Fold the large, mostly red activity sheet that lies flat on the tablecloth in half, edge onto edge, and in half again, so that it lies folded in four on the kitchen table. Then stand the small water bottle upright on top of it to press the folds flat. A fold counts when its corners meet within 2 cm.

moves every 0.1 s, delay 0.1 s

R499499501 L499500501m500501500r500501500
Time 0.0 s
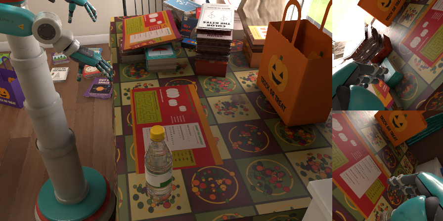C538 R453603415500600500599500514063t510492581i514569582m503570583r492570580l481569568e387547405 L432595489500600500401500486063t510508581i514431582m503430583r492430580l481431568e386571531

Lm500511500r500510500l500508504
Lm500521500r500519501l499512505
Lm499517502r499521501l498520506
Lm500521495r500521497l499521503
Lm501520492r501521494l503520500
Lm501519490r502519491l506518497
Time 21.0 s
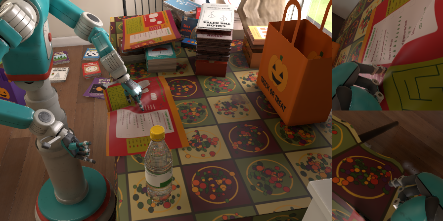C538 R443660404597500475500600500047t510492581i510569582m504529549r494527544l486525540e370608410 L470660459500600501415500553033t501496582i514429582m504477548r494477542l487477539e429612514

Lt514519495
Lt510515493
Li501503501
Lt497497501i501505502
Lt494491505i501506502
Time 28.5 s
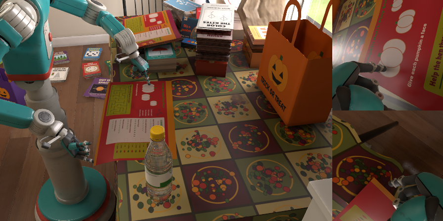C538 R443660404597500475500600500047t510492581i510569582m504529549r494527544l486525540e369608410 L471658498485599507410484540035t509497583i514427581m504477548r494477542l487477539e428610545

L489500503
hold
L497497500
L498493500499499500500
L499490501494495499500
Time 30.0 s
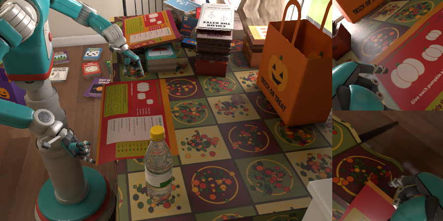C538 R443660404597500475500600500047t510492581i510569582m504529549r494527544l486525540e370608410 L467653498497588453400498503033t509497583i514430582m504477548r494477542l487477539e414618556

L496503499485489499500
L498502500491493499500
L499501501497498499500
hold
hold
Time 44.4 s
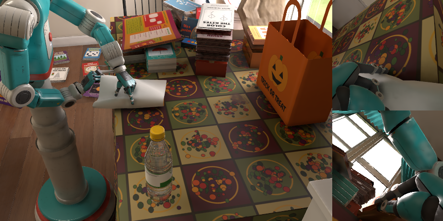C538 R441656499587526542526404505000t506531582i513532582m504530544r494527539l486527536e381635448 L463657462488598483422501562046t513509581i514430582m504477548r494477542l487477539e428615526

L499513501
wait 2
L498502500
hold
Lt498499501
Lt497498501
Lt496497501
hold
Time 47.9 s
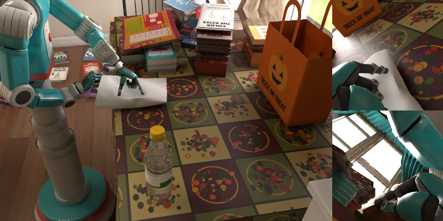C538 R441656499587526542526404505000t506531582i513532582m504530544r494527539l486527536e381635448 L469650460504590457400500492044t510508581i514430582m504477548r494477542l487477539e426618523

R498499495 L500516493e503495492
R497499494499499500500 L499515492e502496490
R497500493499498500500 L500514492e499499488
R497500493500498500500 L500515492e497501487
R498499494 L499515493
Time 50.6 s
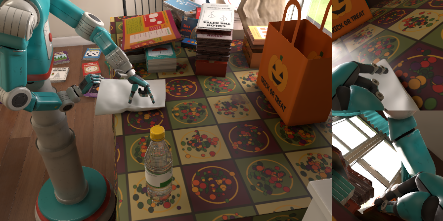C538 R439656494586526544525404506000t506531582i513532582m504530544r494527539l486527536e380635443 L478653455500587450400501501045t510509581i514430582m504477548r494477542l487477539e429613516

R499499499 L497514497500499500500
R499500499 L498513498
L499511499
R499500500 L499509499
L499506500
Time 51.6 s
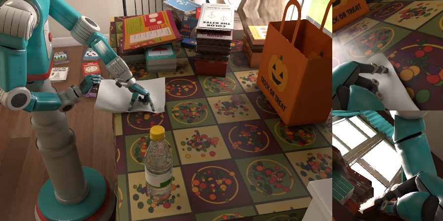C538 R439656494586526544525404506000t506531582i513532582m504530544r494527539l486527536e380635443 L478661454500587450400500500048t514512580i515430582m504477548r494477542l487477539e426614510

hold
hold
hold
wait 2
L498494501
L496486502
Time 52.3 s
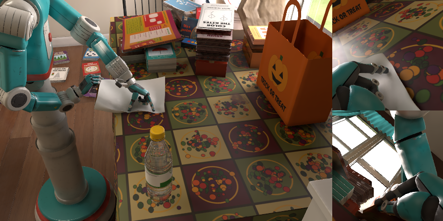C538 R439656494586526544525404506000t506531582i513532582m504530544r494527539l486527536e380635443 L477660454500587450400500500047t514511580i514430582m504477548r494477542l487477539e427614511

L489480501501499500500e506498516
L481478500502499500500
L477487499502499500500
L478498499502499500500
L486501499
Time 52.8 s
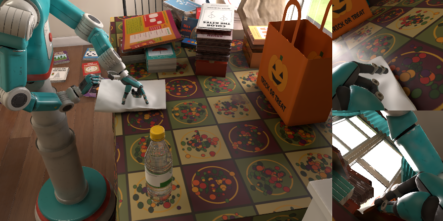C538 R439656494586526544525404506000t506531582i513532582m504530544r494527539l486527536e380634443 L469653454501588453400500498045t510509581i514430582m504477548r494477542l487477539e427615518

L494500500
hold
hold
L499505500500499500500
L498510498500498500500
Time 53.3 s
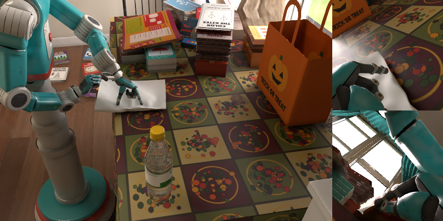C538 R439656494586526544525404506000t506531582i513532582m504530544r494527539l486527536e380635443 L468654453501588453400500497045t510509581i514430582m504477548r494477542l487477539e427616518

R497500498500499500500 L498510497499497499500
R496500495500497500500 L498507496498497499500
R495499492500496500500 L499505496497497500500
R494499491500496500500 L499504495497496500500
R493500491500496500500 L499503494496495500500
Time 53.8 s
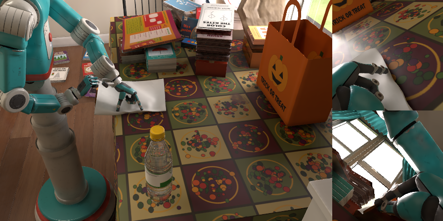C538 R438656491584526548525404508000t506531582i513532582m504530544r494527539l486527536e380634439 L468658451505587450400500491046t510510580i514430582m504477548r494477542l487477539e424618514

R494500491500496500500 L499503495497496500500
L499502497498497499500
hold
R499499500 L499501500500500500500
hold
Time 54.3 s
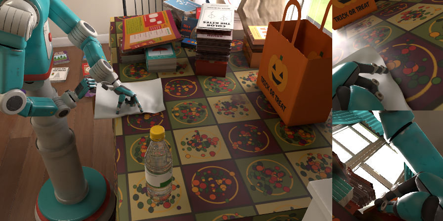C538 R436656488582526551525404508000t506531582i513532582m504530544r494527539l486527536e380633435 L468659449507585448401500487046t509510580i514431582m504477548r494477542l487477539e423619512

L499500500
R499500501
hold
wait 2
L500504501
L500507501
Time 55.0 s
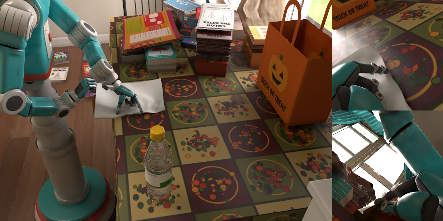C538 R436656488582526551525404508000t506531582i513532582m504530544r494527539l486527536e380633436 L468659449507585448401500487046t509510580i514431582m504477548r494477542l487477539e423619512

R499500499 L500507501499499500500
R498500498500499500500 L499505500498498500500
R498500497 L499504499498497500500
R498499495500498499500 L499503497498496499500t498496502
R497499494500498499500 L499503496498495499500t496492502
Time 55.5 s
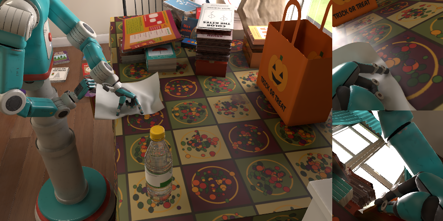C538 R436656487581526552525404509000t505531582i513532582m504530544r494527539l486527536e380632434 L468661449508583446401500485047t511511580i515432582m504477548r494477542l487477539e422619510

R497500494500498500500 L499503496498496499500t496488503
R498500496 L499503498499497499500t496485503
Lt496480503
Lt496476503
Lt495474503
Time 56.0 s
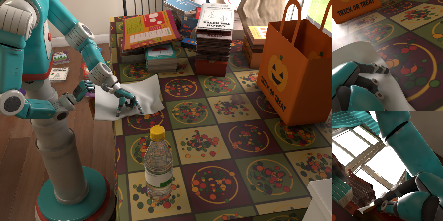C538 R435656485580526554524403509000t505531582i513531582m504530544r494527539l486527536e380632432 L468660448510582443402499480046t510510580i515430582m504477548r494477542l487477539e421620509

Lt494472502
L501504500t493471501
Lt492472501
R501500500 Lt491472500
R504499502498500503500 L505504503501500498500t490472500
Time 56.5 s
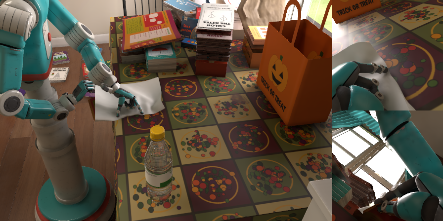C538 R435656485580525554524403509000t505531582i513531582m504530544r494527539l486527536e380632432 L468660448510582443402498481045t509508581i515429582m504477548r494477542l487477539e421619509

R508499504495500506500 L509503506502502498500
R512499507493500509500 L513503510502503498500t491471499
R515498509493500511500 L516504514503505498500
R517498511492500511500 L518504516503506499500t490473498
R518498511492500511500 L520504517503506499500t489476498
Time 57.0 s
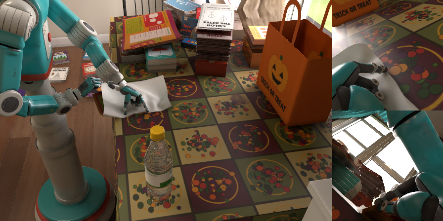C538 R441656488574544550540410520000t506531582i513532582m504530544r494527539l486527536e379631433 L474660452505583444401499488037t512500583i514428581m504477548r494477542l487477539e424617512

R518498510492500511500 L520504517503506498500t487481498
R517498510492500511500 L518504516503506498500t485488498
R514498508493500510500 L514504513503505499500t484495498
R509499506494500509500 L510503511502503499500t482501497
R504500503496500506500 L506503508t482506495
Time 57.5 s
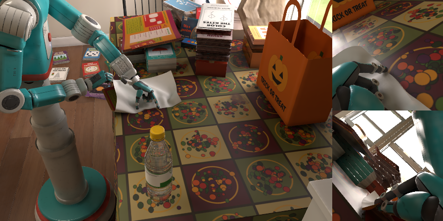C538 R449655492564564543556423530000t506532582i513532582m504530544r494527539l486527536e378633440 L482660458501585447400499497037t513500582i515429582m504477548r494477542l487477539e428612511

L502503505501501498500t482506495
Lt483501496
R499499501 Lt484495499
Lt485491500
Lt486487500
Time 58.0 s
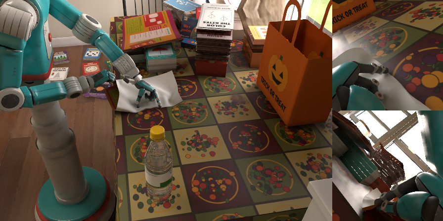C538 R450655492563565542558425531000t506532582i513532582m504530544r494527539l486527536e377633441 L483660458501585447400500498041t512504581i515430582m504477548r494477542l487477539e428612511

Lt486487500
Lt486486499
R500501500 Lt486485499
R501504496 Lt486484499
R501507492 Lt487483499
R501509493
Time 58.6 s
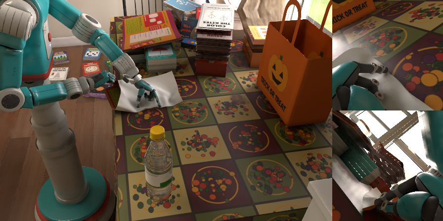C538 R450657491563565542558425531000t506532582i513532582m504530544r494527539l486527536e379633439 L482660458501585447400499498039t512502582i514429582m504477548r494477542l487477539e428612511

R501510496
R500508499
R499505500
R500504501
hold
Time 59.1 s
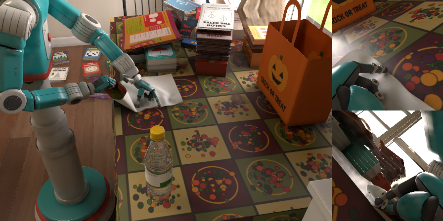C538 R450660490563565543557424531000t506533581i513533583m504530544r494527539l486527536e380633437 L482660458501585447400500498038t511501582i514429581m504477548r494477542l487477539e428612511

hold
Lt487485499
hold
L501503502
L501498502
L501492502501500499500e504496508
L500484503504498500500t490487499
L497476504508496500500t495501499
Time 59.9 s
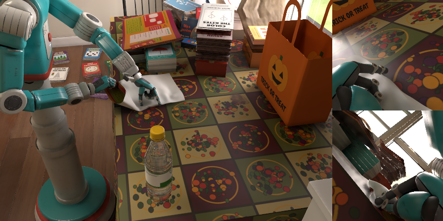C538 R451660490563565543558424531000t506534581i513533583m504530544r494527539l486527536e380633437 L483657459501586449400499497024t499488581i514430582m504477548r494477542l487477539e430611514

L493474508509495500500t505519499
L490476511509494500500t509521499
L490482512509494500500t509516499
L492489510509495500500t506507499
L495495505506497500500
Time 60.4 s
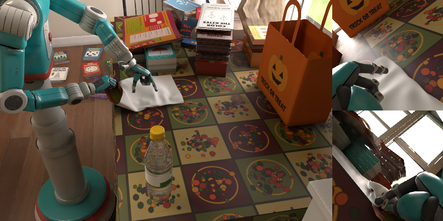C538 R451660490563565542557424531000t506534581i513533583m504530544r494527539l486527536e380633437 L479646464505593465401501487044t508507581i514430582m504477548r494477542l487477539e433608521

Lt501501500
L499499501
hold
L497499501
L488497505501501504500
L479494510501502508500
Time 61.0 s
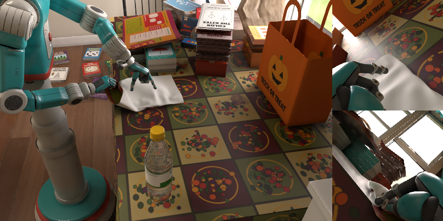C538 R451660490563565543557424531000t506534581i513533583m504530544r494527539l486527536e380633437 L478646465505594467401500486045t508509581i514430582m504477548r494477542l487477539e433608522

L475493512501503510500
L472494512502503510500e502496518
L467498512503501513500
L463504510503499517500
L471513504502498515500
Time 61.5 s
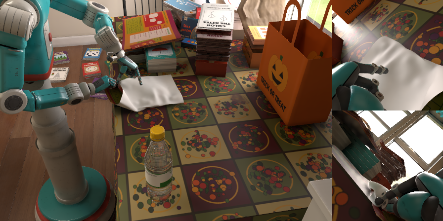C538 R451660490563565542557424531000t506534581i513533583m504530544r494527539l486527536e380633437 L463644471484594471403480489045t508508581i514430582m504477548r494477542l487477539e433608530

L483521497501498511500
L495522491499499506500
L502520487498500502500
L505516485497501499500
L505512484496502498500
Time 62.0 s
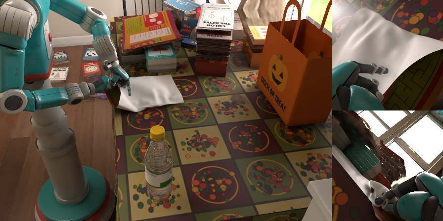C538 R451660490563565542557424531000t506534581i513533583m504530544r494527539l486527536e380633437 L458654467472591470407467487045t508508581i514430582m504477548r494477542l487477539e430612525

L506507483495502499500
L506503485496502499500
L503501491497501499500
hold
hold
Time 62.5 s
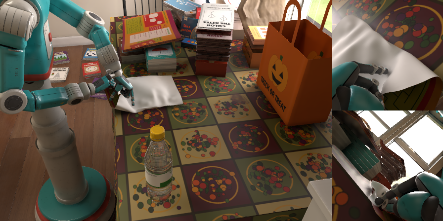C538 R451660490563565542557424531000t506534581i513533583m504530544r494527539l486527536e380633437 L460657460473590465406468492045t508508581i513431582m504477548r494477542l487477539e429613519

hold
hold
hold
L502500494498501500500
L504501487496502499500
L504502484495503499500
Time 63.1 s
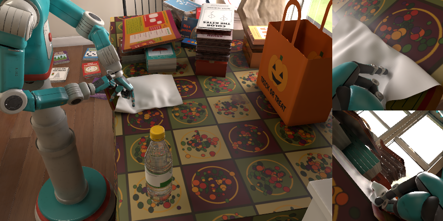C538 R451660490563565542557424531000t506534581i513533583m504530544r494527539l486527536e380633437 L461657458473589463405468494044t508508581i513431582m504477548r494477542l487477539e429613517

L503501485494503499500
L502501490i504498500
L500501495498501500500
hold
Li505496499
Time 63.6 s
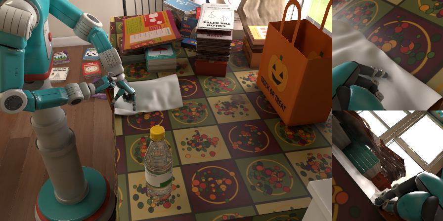C538 R451660490563565542558424531000t505534581i513533583m504530544r494527539l486527536e380633437 L463657454473587459405469497043t508508581i509434583m504477548r494477542l487477539e429613514

hold
hold
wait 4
L499502495498502500500
L500502491496502499500
L500502489495503499500
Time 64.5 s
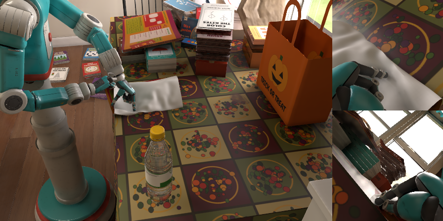C538 R451660490563565542557424531000t504534581i513533583m504530544r494527539l486527536e381633437 L463657453473587458405470499042t508508581i508435583m504477548r494477542l487477539e428613513

L500503490495503500500
L500503492495502500500
L499504493
L498505494498502501500
hold
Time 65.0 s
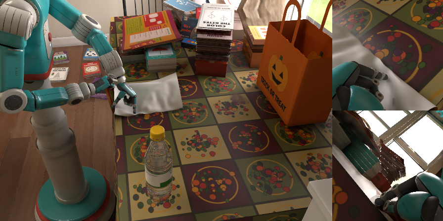C538 R451660490563565542557424531000t503534580i513533583m504531544r494527539l486527536e381633437 L464657449474584453404471502043t508510580i507436583m504477548r494477542l487477539e427613511

Li512490498
Li513486495
hold
Li513487496
Li513487496
